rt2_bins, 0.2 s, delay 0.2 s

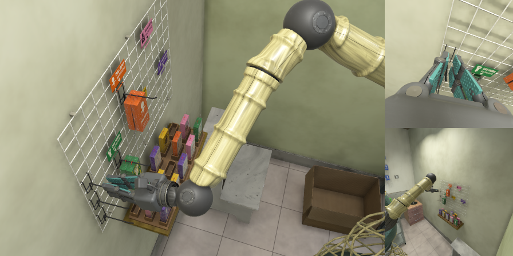R 984 44 471, 92 -22 -31, -23 -97 1, 13. Base. Camera 740 496 1301, 5 -62 -78, -100 -8 0

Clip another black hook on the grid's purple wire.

0 128 128 129 128 128 128 255 128 128 128
